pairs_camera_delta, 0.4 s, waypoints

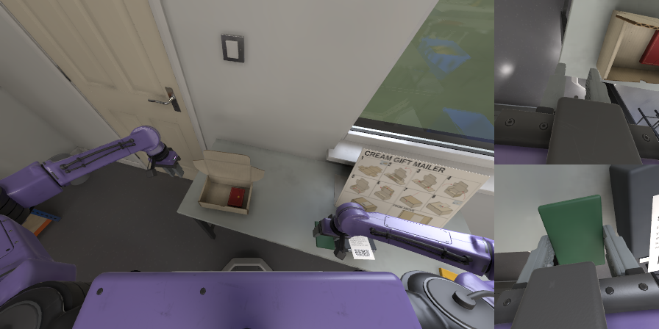R 310 279 654, 0 57 82, 99 12 -9, 67. L -299 36 700, 13 58 80, 97 7 -21, 29. Base. Head 0 55. Camera 770, 0 -57 -82

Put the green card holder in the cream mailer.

R: position x=-125 y=-64 z=+19 grip=-6 | L: position x=+0 y=+0 z=+0 | base forward=+0 left=+0 turn_left=+0.0
